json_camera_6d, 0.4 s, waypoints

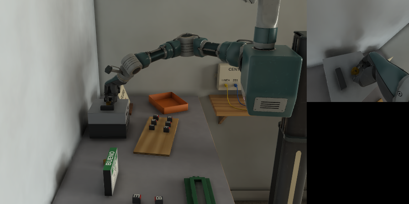R -197 0 1496, -14 96 25, -65 -28 71, 11, tips 16 28 124, 15 65 125, 6 44 68, -10 40 60, -21 40 54. Base. Camera 690, -1 -93 -37
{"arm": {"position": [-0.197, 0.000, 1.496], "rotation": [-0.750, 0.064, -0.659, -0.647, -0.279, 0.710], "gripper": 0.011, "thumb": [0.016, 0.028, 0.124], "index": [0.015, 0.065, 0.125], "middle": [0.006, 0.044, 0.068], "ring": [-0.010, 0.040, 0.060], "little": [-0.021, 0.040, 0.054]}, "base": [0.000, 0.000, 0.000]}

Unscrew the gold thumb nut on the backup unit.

{"arm": {"position": [-0.200, 0.000, 1.494], "rotation": [0.009, 0.384, -0.923, -1.000, 0.005, -0.008], "gripper": 0.000, "thumb": [0.016, 0.038, 0.122], "index": [0.017, 0.052, 0.122], "middle": [0.006, 0.044, 0.064], "ring": [-0.010, 0.041, 0.057], "little": [-0.021, 0.040, 0.053]}, "base": [0.000, 0.000, 0.000]}
